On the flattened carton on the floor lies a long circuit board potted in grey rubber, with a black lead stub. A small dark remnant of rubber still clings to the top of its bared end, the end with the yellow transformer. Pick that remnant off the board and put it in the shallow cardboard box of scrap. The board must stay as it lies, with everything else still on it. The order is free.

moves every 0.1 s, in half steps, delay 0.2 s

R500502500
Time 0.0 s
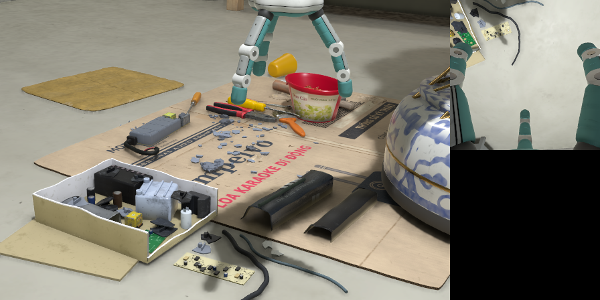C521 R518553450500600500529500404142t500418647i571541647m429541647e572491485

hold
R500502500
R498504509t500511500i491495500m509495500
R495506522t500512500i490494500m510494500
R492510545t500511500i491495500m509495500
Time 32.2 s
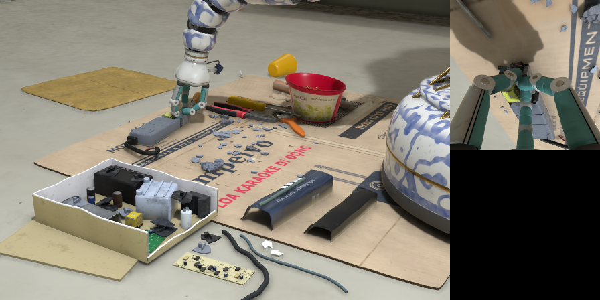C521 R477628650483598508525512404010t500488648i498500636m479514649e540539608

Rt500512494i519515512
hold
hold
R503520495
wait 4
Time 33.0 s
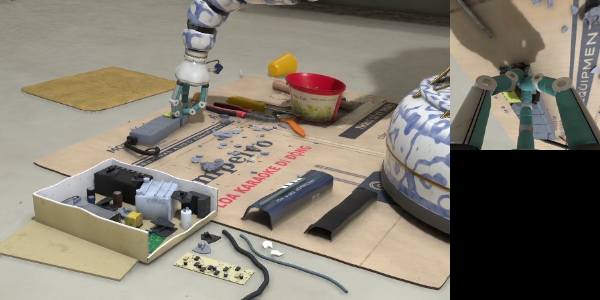C521 R477628650484598508525512404010t500490647i498502636m479515649e539539608

hold
R503516495
R503514495
R503510495
R503508495
R501506496
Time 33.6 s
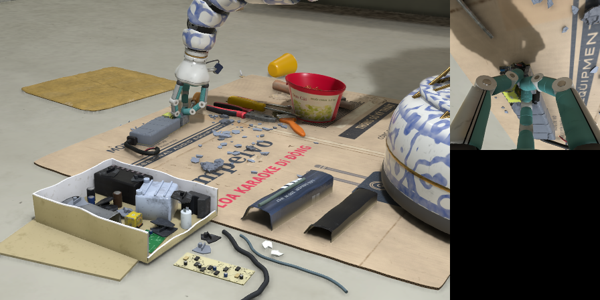C521 R477628650484598508525512404010t500490647i498502637m479515649e539539608

R501502496
hold
R502500498
hold
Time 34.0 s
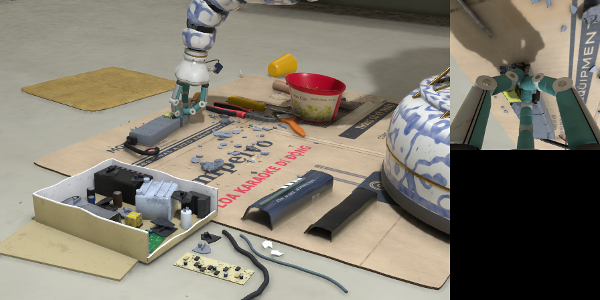C521 R477628650484598507525511404010t500490647i499503638m479515649e539538608

hold
hold
hold
hold
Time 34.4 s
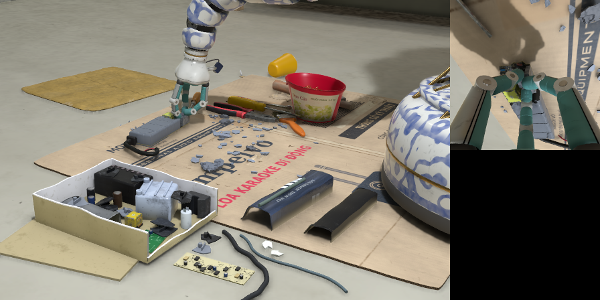C521 R477627649485599507525511404011t500490647i500504638m479515650e539538608

hold
hold
hold
hold
hold
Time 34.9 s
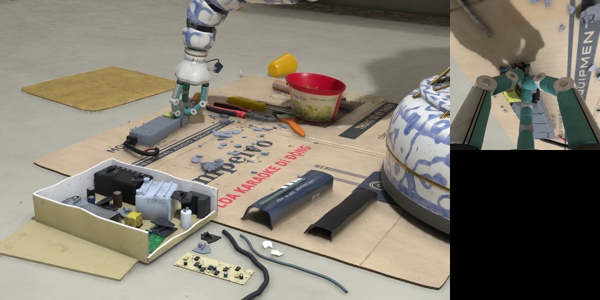C521 R477627649485599507525511404011t500490647i500504638m479516650e539538608

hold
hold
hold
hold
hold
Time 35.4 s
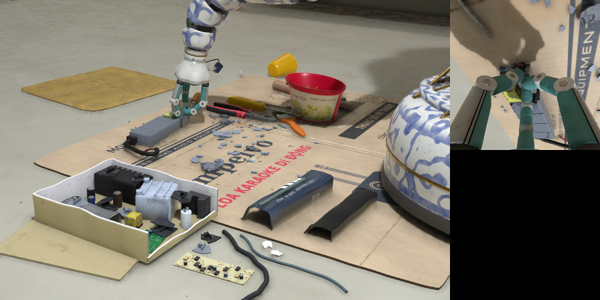C521 R477627650485599507525511404011t500490647i500504638m479516650e539538608

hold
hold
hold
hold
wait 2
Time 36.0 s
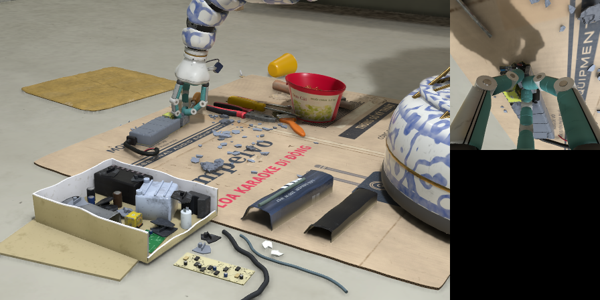C521 R477627650485599507525511404011t500490647i500504638m479516650e539538608

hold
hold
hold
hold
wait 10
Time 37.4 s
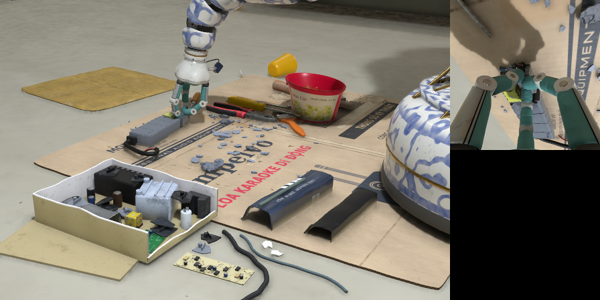C521 R477627650485599507525511404011t500490647i500504638m479516650e539538608

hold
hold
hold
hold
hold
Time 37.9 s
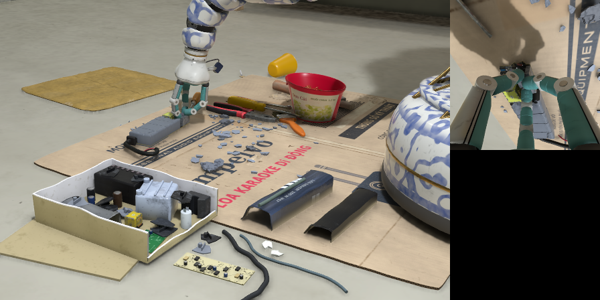C521 R477627650485599507525511404011t500490647i500504638m479516650e539538608

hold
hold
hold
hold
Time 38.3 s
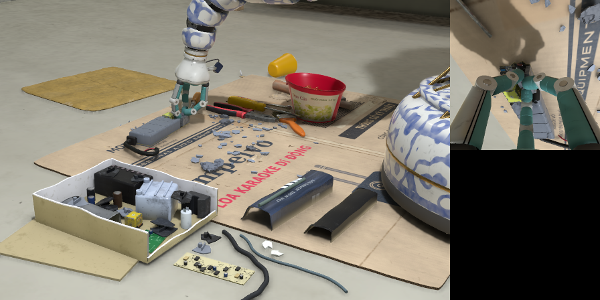C521 R477627650485599507525511404011t500490647i500504638m479516650e539538608

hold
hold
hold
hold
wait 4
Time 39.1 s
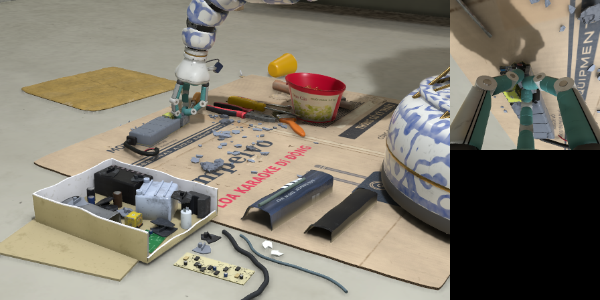C521 R477627650485599507525511404011t500490647i500504638m479516650e539538608

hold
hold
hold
R500506500
R498510500
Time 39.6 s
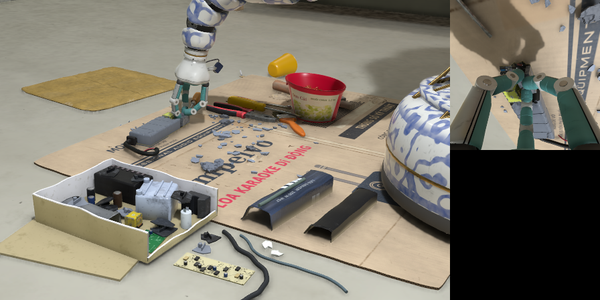C521 R477627650485599507525511404011t500490647i500504638m479516650e539538608

R498514500
R498516500
R500516500
R500516500t500500499i505499506
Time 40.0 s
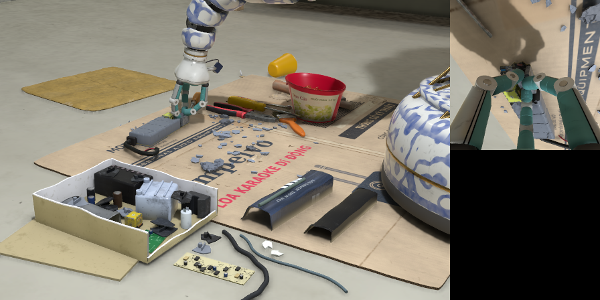C521 R477628650485599507525511404011t500490647i500504638m479516650e539538608

Rt500499498i505497505m510489494
Ri505495505
Rt500503496i508498506m510491495
Rt500508496i511502508
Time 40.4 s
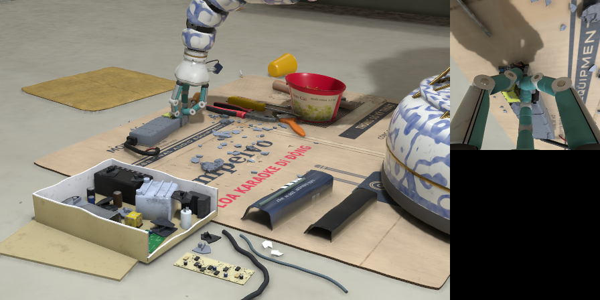C521 R477628649484599507525511404010t500487647i498500637m479513649e539538608

Rt500512496i514507510m510492495
hold
hold
Rt500506499i507505507m503496497
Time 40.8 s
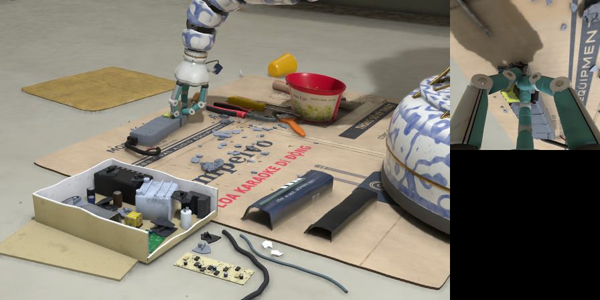C521 R477628649484598507525511404010t500487647i498499637m479513648e539539608

Rt500510498i510506508m511491499
Rt500513497i511506509
Rt500515495i513505509m512491499
Rt500516493i516505510
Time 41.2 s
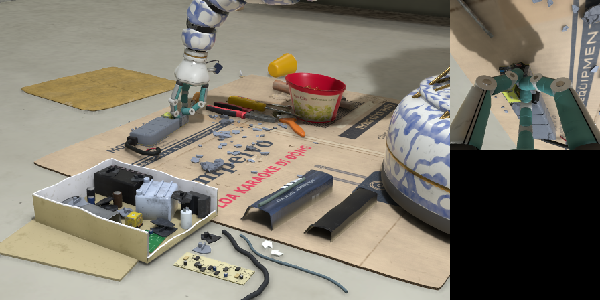C521 R477628650484598508525512404010t500489648i498501637m479515650e539538608

Rt500517490i518504510
Rt500517487i520502510
hold
hold
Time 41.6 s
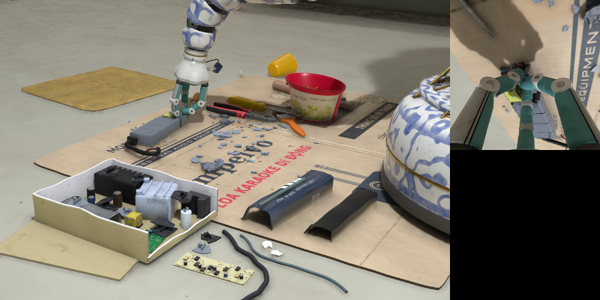C521 R476628650483598507525511404009t500491648i498502638m479516651e539538608

Rt500503498i507500505
Rt500504498i510501507
Rt500507497i513501508
Rt500511496i514502509
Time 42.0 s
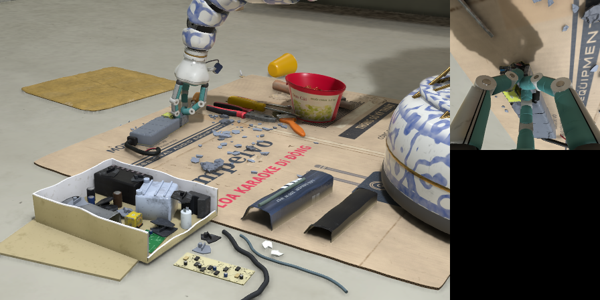C521 R477628650484598507525511404010t500489648i498501638m479515651e539538608

Rt500515494i516503510
R502516500t500518492i518504510
hold
hold
hold
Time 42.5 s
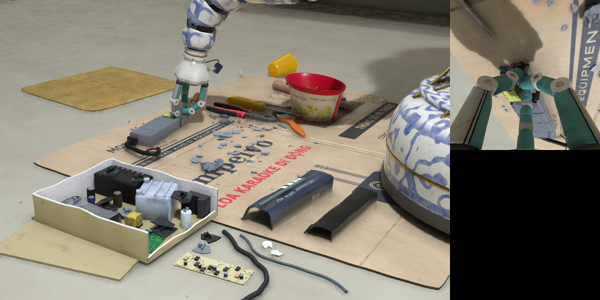C521 R476628650483598507525511404009t500490648i498501638m479515652e539538608

hold
hold
Rt500503497i507501505m512490495
Rt500505495i510502507m518486492
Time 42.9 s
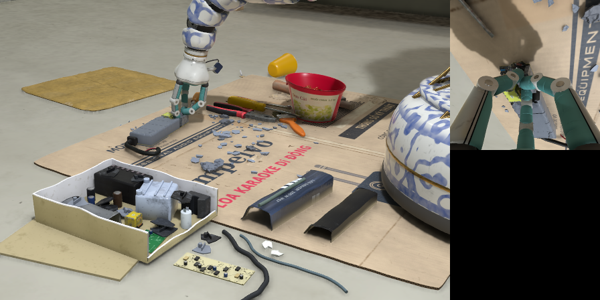C521 R476628650483598507525511404009t500490648i498501638m479515652e539538608

Rt500507493i514502509
R502516500t500511492i516504510m518487492
Rt500516490i518506510
Rt500520490i520508511
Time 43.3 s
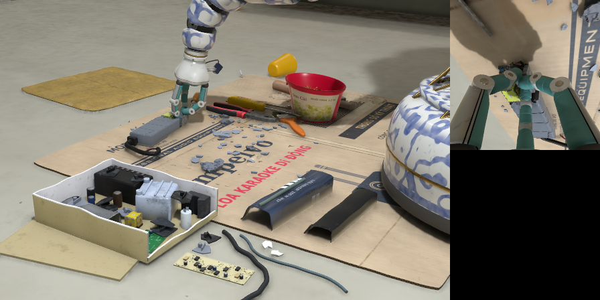C521 R477628649484598507525511404010t500487647i499499638m480513651e539538608

Rt500524489i522509511
hold
hold
Rt500503499i506500506
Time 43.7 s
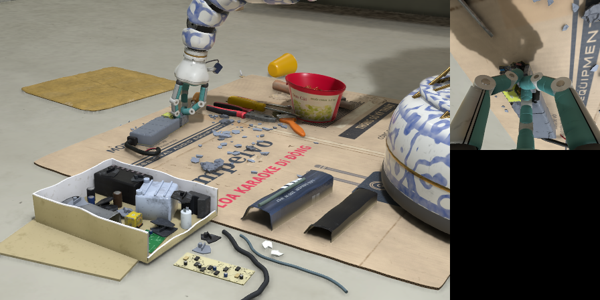C521 R476628650483598507525511404009t500490647i499501638m480515651e539538608

Rt500504498i508499507
Rt500505497i509498507
Rt500509494i511500508
Rt500513492i514502509
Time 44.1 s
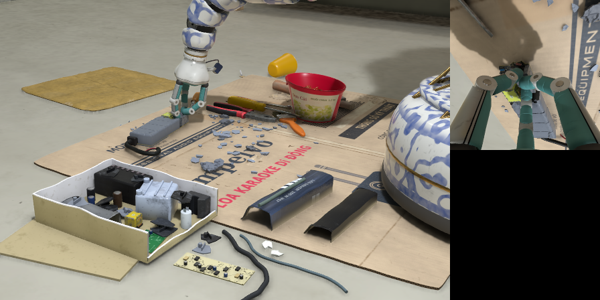C521 R477628650484598507525511404009t500488648i498500638m480514651e539538608

Rt500517490i517504510
hold
hold
hold
hold
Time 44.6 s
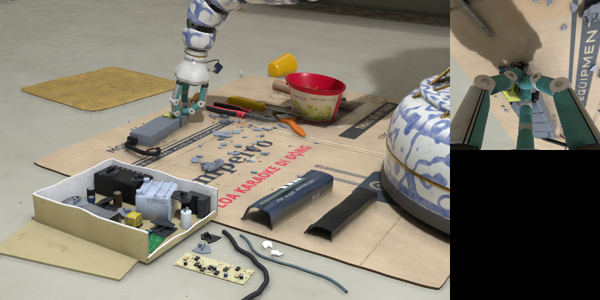C521 R477628650484598507525511404009t500488647i498500638m480514651e539538608

hold
hold
hold
hold
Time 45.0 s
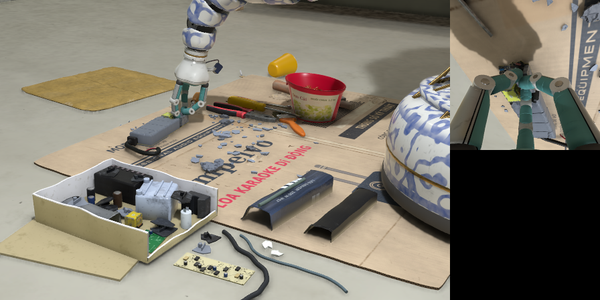C521 R477628650484598507525511404009t500488647i498500638m480514651e539538608

hold
hold
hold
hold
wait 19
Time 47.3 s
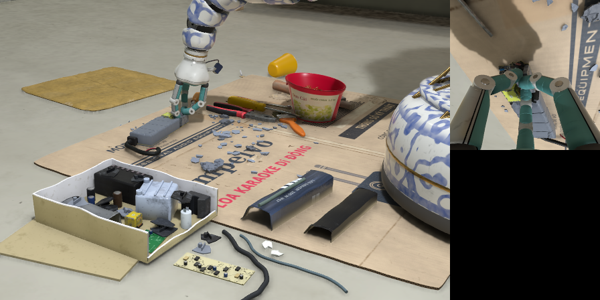C521 R477628650484598507525511404009t500488647i498500638m480514651e539538608

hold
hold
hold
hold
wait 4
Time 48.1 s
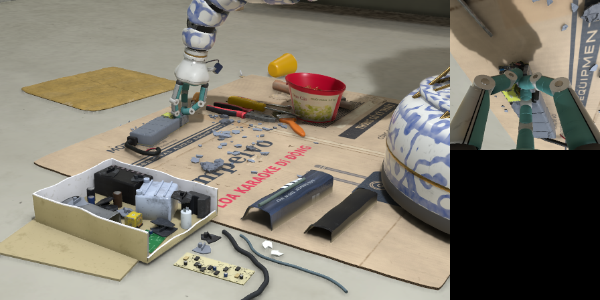C521 R477628650484598507525511404009t500488647i498500638m480514651e539538608

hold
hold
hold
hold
Rt500499500i501500502m512491494
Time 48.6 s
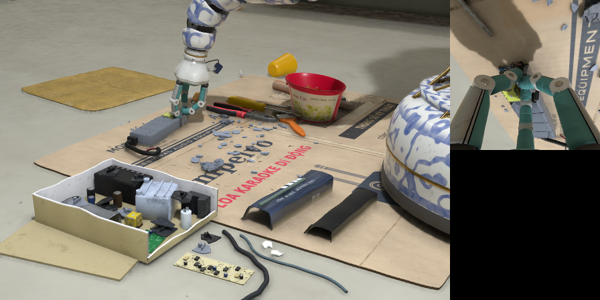C521 R477628650484598507525511404009t500488647i498500638m480514651e539538608

Rt500485498i502500504m488503498
Rt500488496i504500505m488501498
Rt500487495i505502506m488502497
Rt500493499i509504508m496501496
Rt500498503i513506510m505499497
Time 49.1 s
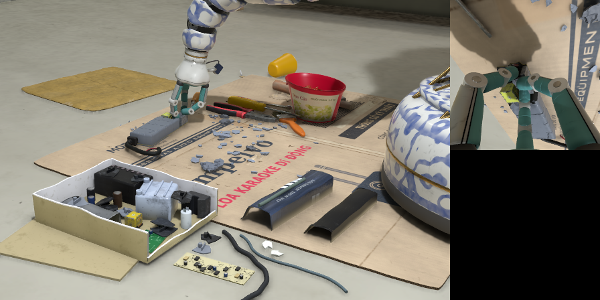C521 R477628650484598507525511404022t500478646i495497637m473514650e539539608

Rt500502504i517508511m508499499
Ri521510512
Ri523511512
Rt500501500
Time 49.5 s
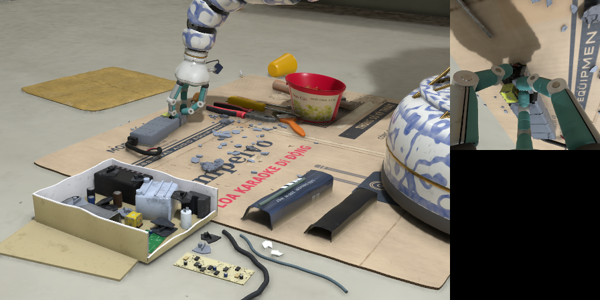C521 R477628650484598507525511404024t500474647i496498638m474514646e539539608

Ri523510512m501500500
Ri522510511
Ri522511511
Ri521511511
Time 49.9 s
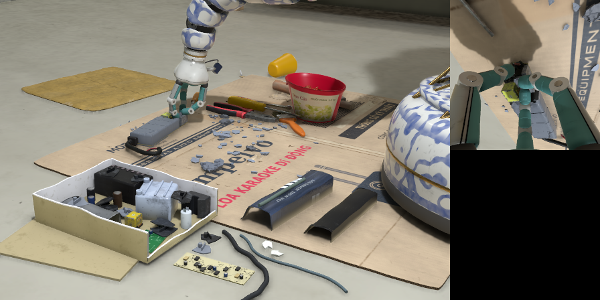C521 R476628650484598508525512404020t500475647i499499638m476514647e539538608

Ri520510511
R504510499i518510510
R504504499i516509510
R502500498497502495500i515509510
R501496496496504493500i511507509
R499498494493508485500i508506507
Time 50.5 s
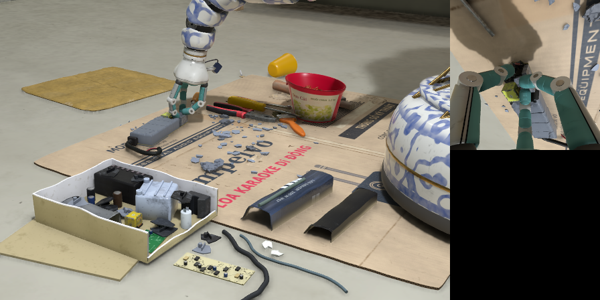C521 R476627650484598507525511404020t500475647i501500640m476514647e539538608

R497500495489510480500i505504506
R495502495489512478500i501503503
R497504495489510478500i497502501
Ri492500496
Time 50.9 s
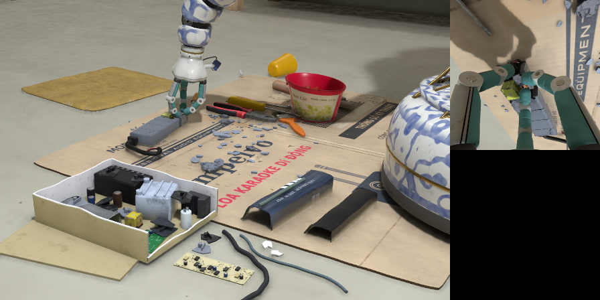C521 R476626649492600504522506403022t500475647i504501644m477514647e533534613

R500504498496504491500i490500493
Ri492499492
R498502500t500501500i499498497
Rt500502500i504499502
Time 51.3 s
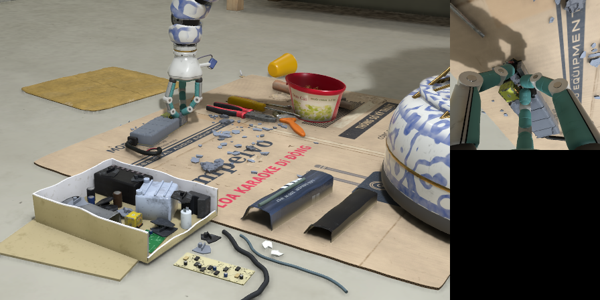C521 R476626648500600500518501402021t500475647i497501641m477514647e529531617

Ri506500504
hold
Ri502500501
hold
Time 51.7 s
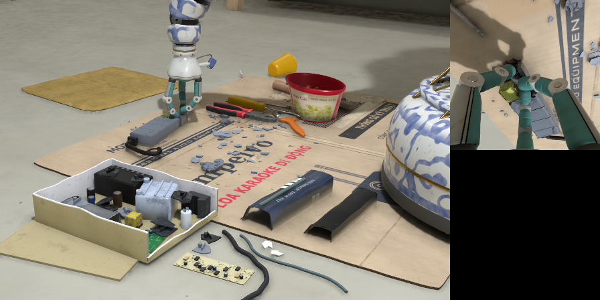C521 R476626648500600500518500402020t500476647i497500639m477514647e529531617

hold
hold
hold
hold
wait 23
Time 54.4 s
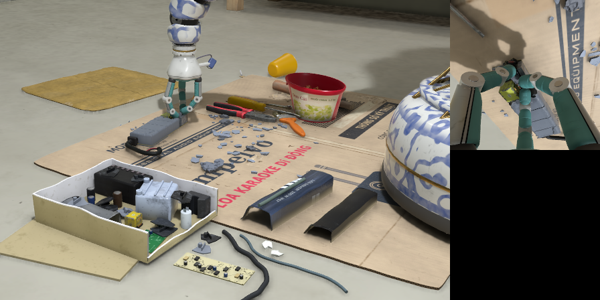C521 R476626648500600500518500402018t500477647i499500640m477514647e529531617

hold
hold
hold
hold
hold
hold
hold
hold
hold
hold
hold
hold
hold
Ri502501502
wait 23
R500492500
R500482500
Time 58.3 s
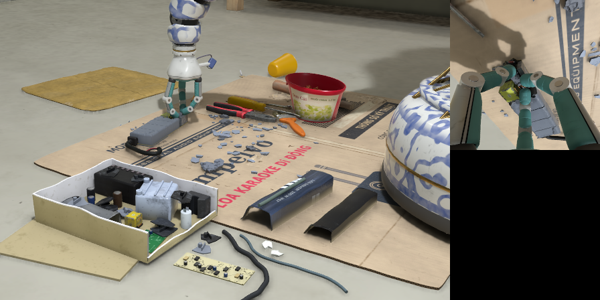C521 R476626648500600500518500402018t500477647i501500641m477514647e529531617

R500476500
R500480500500504500500
R500488500500522500500
R500494500500548500500
